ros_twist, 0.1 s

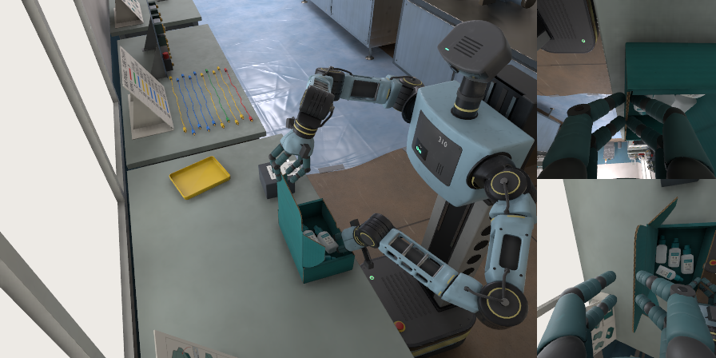R 558 -27 1107, 40 0 -92, -92 -1 -40, 25, tips 18 -21 131, 19 21 131, -19 21 131, -19 -21 131. L 397 62 848, 6 -53 -84, 100 3 5, 4, tips 18 11 130, 19 -9 129, -19 -8 129, -19 7 128. Base. Camera 775 722 1820, -16 -71 -68, -96 28 -6

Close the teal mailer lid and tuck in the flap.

right_twist: {linear: {x: 0.007, y: -0.005, z: -0.110}, angular: {x: 0.02, y: 0.19, z: 0.00}}
right_gripper: {position: 0.025}
right_thumb: {thumb_x: 0.000, thumb_y: 0.000, thumb_z: 0.000}
right_index: {index_x: 0.000, index_y: 0.000, index_z: 0.000}
right_middle: {middle_x: 0.000, middle_y: 0.000, middle_z: 0.000}
right_ring: {ring_x: 0.000, ring_y: 0.000, ring_z: 0.000}
left_twist: {linear: {x: 0.006, y: -0.002, z: -0.003}, angular: {x: 0.00, y: 0.00, z: 0.00}}
left_gripper: {position: 0.006}
left_thumb: {thumb_x: 0.000, thumb_y: -0.079, thumb_z: -0.012}
left_index: {index_x: 0.000, index_y: 0.104, index_z: -0.035}
left_middle: {middle_x: 0.000, middle_y: 0.048, middle_z: -0.030}
left_ring: {ring_x: 0.000, ring_y: -0.037, ring_z: -0.029}
cmd_vel: {linear: {x: 0.000, y: 0.000}, angular: {z: 0.00}}
